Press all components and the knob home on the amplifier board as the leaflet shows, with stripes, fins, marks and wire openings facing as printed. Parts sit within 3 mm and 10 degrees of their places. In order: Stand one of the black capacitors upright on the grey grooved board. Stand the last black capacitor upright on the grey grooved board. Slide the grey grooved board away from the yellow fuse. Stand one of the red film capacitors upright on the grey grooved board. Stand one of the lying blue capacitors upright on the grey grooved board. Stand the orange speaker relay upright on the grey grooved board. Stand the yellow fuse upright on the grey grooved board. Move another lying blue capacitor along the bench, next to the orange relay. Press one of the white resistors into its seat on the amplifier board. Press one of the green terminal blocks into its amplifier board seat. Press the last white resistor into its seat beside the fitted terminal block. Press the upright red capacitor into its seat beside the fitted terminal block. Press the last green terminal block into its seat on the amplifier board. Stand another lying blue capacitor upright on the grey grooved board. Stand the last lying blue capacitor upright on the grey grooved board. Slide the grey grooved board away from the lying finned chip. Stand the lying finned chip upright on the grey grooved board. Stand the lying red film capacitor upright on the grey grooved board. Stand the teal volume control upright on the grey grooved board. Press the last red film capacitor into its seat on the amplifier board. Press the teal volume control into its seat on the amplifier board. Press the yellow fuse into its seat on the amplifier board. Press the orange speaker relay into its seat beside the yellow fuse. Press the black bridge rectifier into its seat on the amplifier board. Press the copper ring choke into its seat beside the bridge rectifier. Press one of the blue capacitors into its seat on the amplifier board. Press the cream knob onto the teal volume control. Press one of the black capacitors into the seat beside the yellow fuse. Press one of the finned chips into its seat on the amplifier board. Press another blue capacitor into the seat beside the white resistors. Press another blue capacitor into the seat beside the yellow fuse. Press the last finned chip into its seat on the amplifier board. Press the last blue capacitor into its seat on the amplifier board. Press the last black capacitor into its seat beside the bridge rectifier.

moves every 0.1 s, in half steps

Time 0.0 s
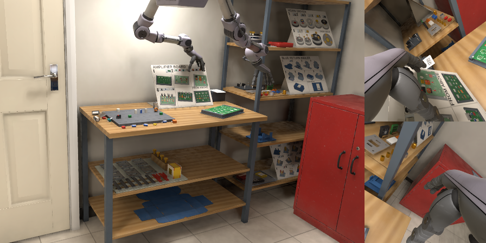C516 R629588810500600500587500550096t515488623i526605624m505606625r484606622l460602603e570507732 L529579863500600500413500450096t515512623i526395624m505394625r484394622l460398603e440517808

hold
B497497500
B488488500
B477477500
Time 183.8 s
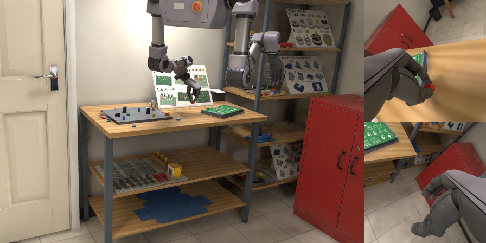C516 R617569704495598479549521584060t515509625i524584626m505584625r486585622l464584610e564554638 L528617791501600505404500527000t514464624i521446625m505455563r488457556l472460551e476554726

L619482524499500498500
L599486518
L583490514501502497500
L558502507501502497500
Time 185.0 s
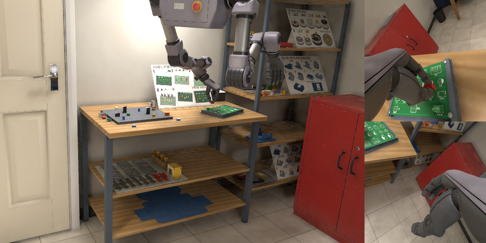C516 R617569704494598479549521584060t515509625i524584626m505584625r486585622l464584610e564554638 L555617796503600504404502528000t516464624i521446625m505455563r488457556l472460551e498548735

L500524504495518499500
L499530505495514499500
L498530501
L501532497
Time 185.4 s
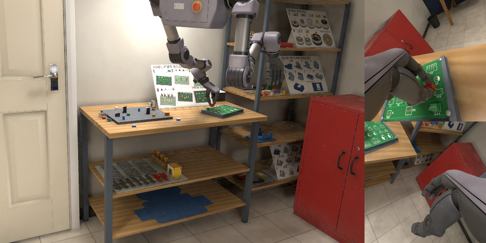C516 R616569704494598479549521584060t515509625i524584626m505584625r486585622l464584610e564554638 L555623797504600501407504536000t516464624i521446625m505455563r488457556l472460551e499544742

L500526500
L501518502
L500512500
Lt504482493
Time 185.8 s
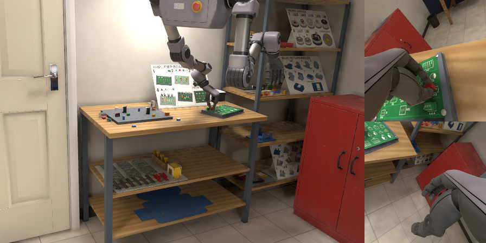C516 R616569704494598479549521584060t515509625i524584626m505584625r486585622l464584610e564554638 L555627797504600501407504536000t516464624i521446625m505455563r488457556l472460551e500543745

L500502500
L500504500
L499506498
L497508499
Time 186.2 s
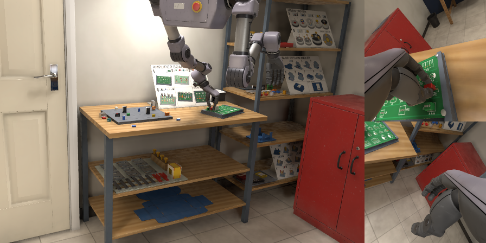C516 R617569704494598479549521584060t515509625i524584626m505584625r486585622l464584610e564554638 L555628797505600501407504536000t515464624i521446625m505455563r488457556l472460551e501543745

L496510498
L495510496
L495512496
hold
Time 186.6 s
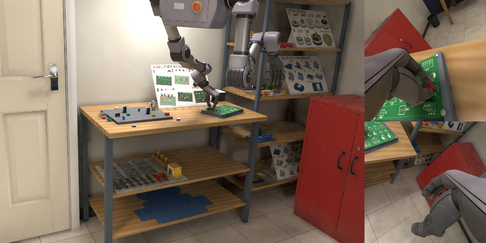C516 R617569704494598479549521584060t515509625i524584626m505584625r486585622l464584610e564554638 L555628797505600501407504536000t515463623i521446625m505455563r488457556l472460551e501543745

L495512496
hold
hold
L494510494
hold
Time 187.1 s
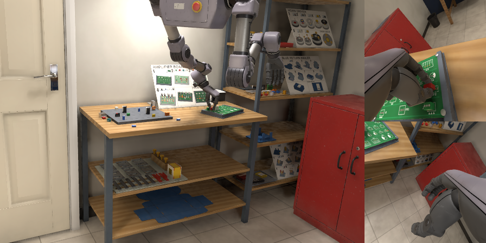C516 R617569704494598479549521584060t515509625i524584626m505584625r486585622l464584610e564554638 L555628797505600501407504536000t515464623i521446625m505455563r488457556l472460551e500543745

L493512492
hold
L493514492
L495514496
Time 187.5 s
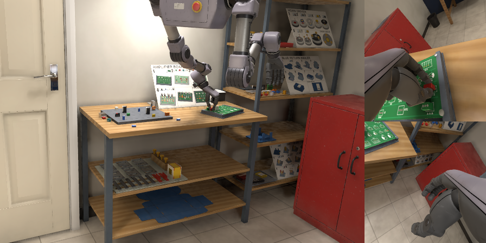C516 R617569704494598479549521584060t515509625i524584626m505584625r486585622l464584610e564554638 L555629796505600501407504536000t515464623i521446625m505455563r488457556l472460551e500543744

hold
hold
L496506498
hold
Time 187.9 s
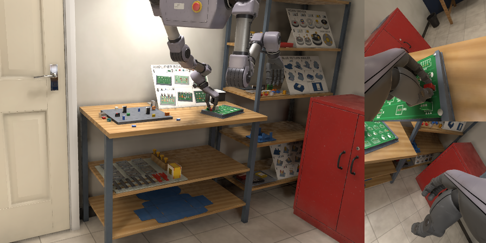C516 R617569704494598479549521584060t515509625i524584626m505584625r486585622l464584610e564554638 L555629796505600501407504536000t515464623i521446625m505455563r488457556l472460551e500543745

L496506498t504480492i498522489
L495512496t505479491i498523488
L493516497t505478491i498524488
hold
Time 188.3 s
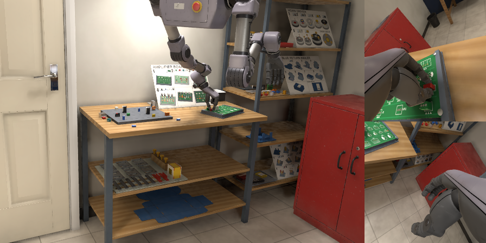C516 R617569704494598479549521584060t515509625i524584626m505584625r486585622l464584610e564554638 L555630797505600501407504536000t515463623i521446625m505455563r488457556l472460551e501542746

hold
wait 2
L496506498
L500500500t504484494i498518492
Lt501494499i499506498
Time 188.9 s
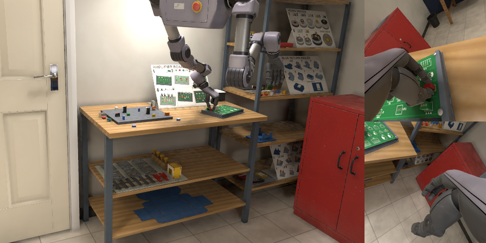C516 R617569704494598479549521584060t515509625i524584626m505584625r486585622l464584610e564554638 L555630797505600501407504536000t515463623i521446625m505455563r488457556l472460551e501542746

L501502502t500500499i500499500
Lt500501500
Li500499500
hold
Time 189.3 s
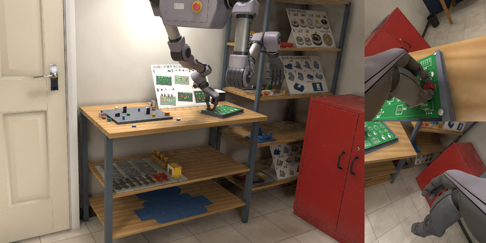C516 R617569704494598479549521584060t515509625i524584626m505584625r486585622l464584610e564554638 L555630797504600501407504536002t514466624i521443626m505455563r488457556l472460551e501542746

Lt500502500i500498500
Lt500503499i500497499
hold
Lt500502500i500496500m500501504r500501503l500501503
Lt500500501m500500506r500502506l500502505
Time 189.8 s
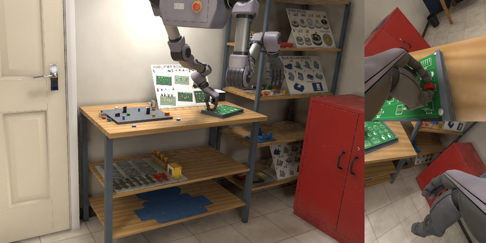C516 R617569704494598479549521584060t515509625i524584626m505584625r486585622l464584610e564554638 L555630797504600501407504536006t514468623i522440625m505456564r488457557l472460552e501542746

Lt501500501m500500506r500503507l501502505
Lm500500506r500502506l500501505
Lm500501505
Lr500500502
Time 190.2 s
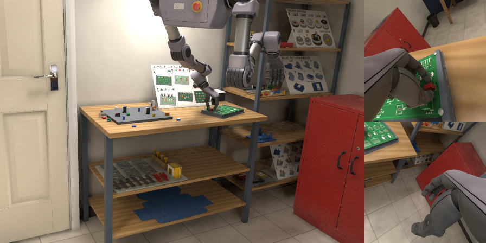C516 R617569704494598479549521584060t515509625i524584626m505584625r486585622l464584610e564554638 L555630797504600501407504536006t515469624i522438625m505456572r489460564l473462558e501542746

L500498500t500503500i500498500m500500502l500500501
L499492498r500500501
L499484498i500498500
L500472500
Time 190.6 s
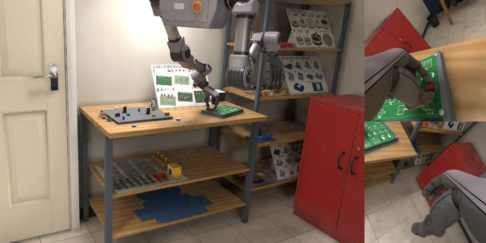C516 R616569704494598479549521584060t515509625i524584626m505584625r486585622l464584610e564554638 L555628797504600501407504536010t515471624i522436625m505456574r489460566l473462559e500543744

L501462502
L500458500
L500456500
L497446499
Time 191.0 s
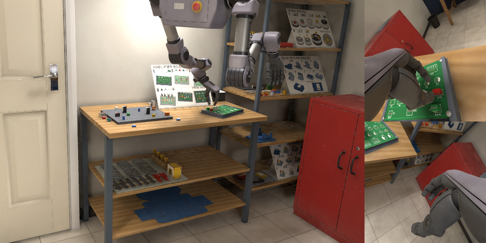C516 R616569704494598479549521584060t515509625i524584626m505584625r486585622l464584610e565554638 L554620797504600501407504536010t515471624i522436626m505456574r489460566l473462559e499546740

L493442500
L473460498
L450484497
L424508494500498500500
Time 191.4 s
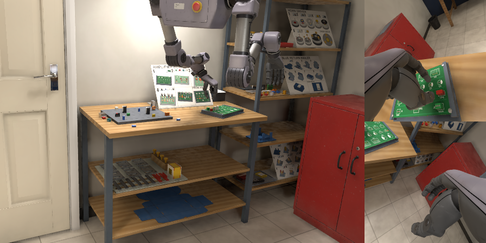C516 R617569704494598479549521584060t515509625i524584626m505584625r486585622l464584610e565554638 L549611796504600501407504536010t515471624i522436626m505456574r489460566l473462559e494549736

L408518490501498502500
L387524486501498502500
L373524482501500502500
L361524478504500502500
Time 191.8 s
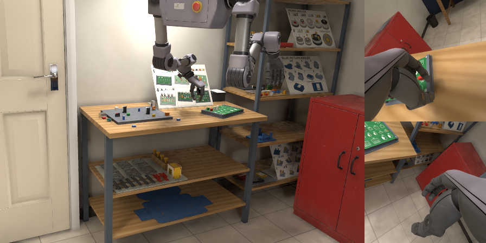C516 R617569704494598479549521584060t515509625i524584626m505584625r486585622l464584610e565554638 L527615793503600502406502535010t515471624i522436626m505456574r489460566l473462559e475553730

L353520471504502502500
L354516466504504502500
L351510465505506504500
L353506460503508505500
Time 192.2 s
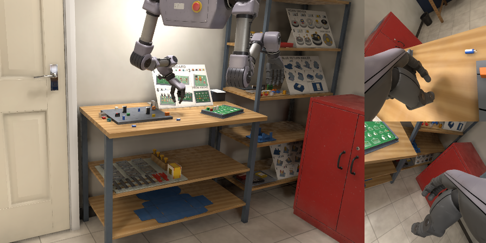C516 R617569704494598479549521584060t515509625i524584626m505584625r486585622l464584610e565554638 L497618786501600506407499537010t515471624i522436626m505456574r489460566l473462559e446551723

L353502457502508503500
L355498451502512503500
L360492448502514503500
L366488443499518503500
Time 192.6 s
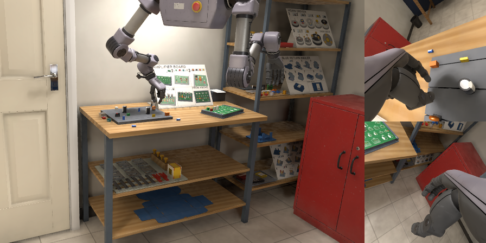C516 R616569704494598479549521584060t515509625i524584626m505584625r486585622l464584610e565554638 L467618775499600508411495545010t515471624i522436626m505456574r489460566l473462559e416534719

L371488440498522504500
L385490436497524502500
L403492435494522501500
L425496440491520501500
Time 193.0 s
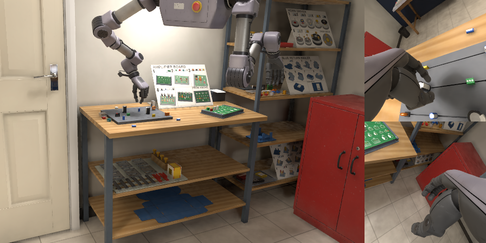C516 R616569704494598479549521584060t515509625i524584626m505584625r486585622l464584610e565554638 L442616761498600506419495559010t515471624i522436626m505456574r489460566l473462559e398512722

L442504449490520499500
L463516461492514498500
L480526475495508499500
L494526490
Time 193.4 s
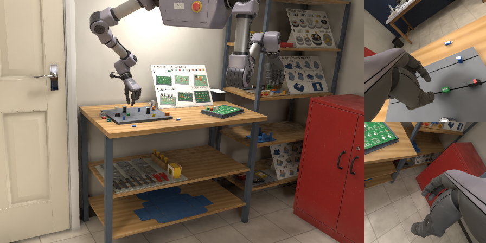C516 R616569704494598479549521584060t515509625i524584626m505584625r486585622l464584610e564554638 L434618753500600501426499567010t515471624i522436626m505456574r489460566l473462559e397510721

L498520497498502501500
L498512501
hold
hold
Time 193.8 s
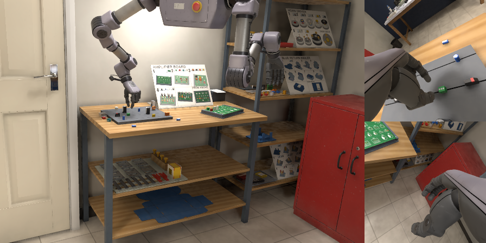C516 R617569704494598479549521584060t515509625i524584626m505584625r486585622l464584610e564554638 L434621752500600501426499567010t515471624i522436626m505456574r489460566l473462559e399515719

hold
L494520494
L487540487503498501500
L491546485
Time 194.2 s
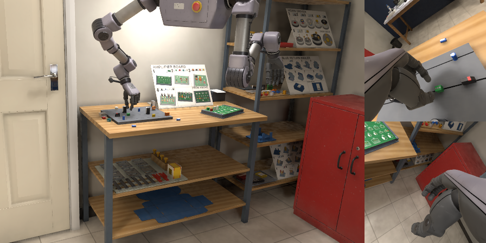C516 R617569704494598479549521584060t515509625i524584626m505584625r486585622l464584610e564554638 L432625751499600501426499567010t515471624i522436626m505456574r489460566l473462559e401518717

L494536490
L497524499500500500500
L499518498
L500510500
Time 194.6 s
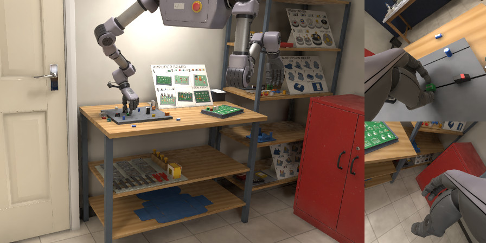C516 R617569704494598479549521584060t515509625i524584626m505584625r486585622l464584610e564554638 L432631750500600501425499567010t515471624i522436626m505456574r489460566l473462559e405524714

L500506500
hold
hold
Lt500500501i500502500
Lt500496501i500505500
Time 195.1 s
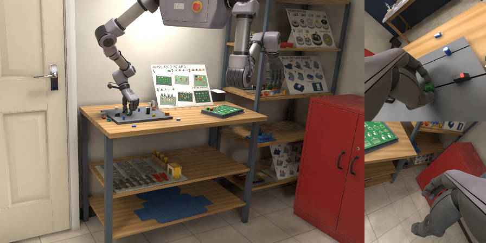C516 R617569704494598479549521584060t515509625i524584626m505584625r486585622l464584610e564554638 L432632750499600501425499567010t515472624i522436626m505456574r489460566l473462559e406525714

hold
Lt500494500i500505500
Lt500494500i500505500
Lt500494500i500505500
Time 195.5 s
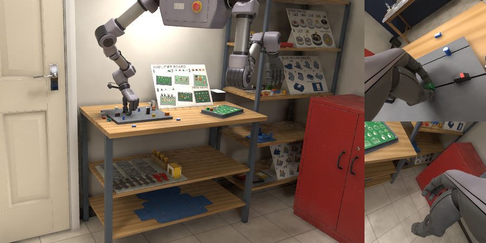C516 R617569704494598479549521584060t515509625i524584626m505584625r486585622l464584610e564554638 L432632750499600501425498567002t515466625i521442626m505456574r489460566l473462559e406525714

Lt500496499i500504499
Lt501489496i499511495m500500498r500499498l500500499
L500500500t502482493i498517492m500500497r500500497l500500497
Lt503480492i498519491m500500497r500500497
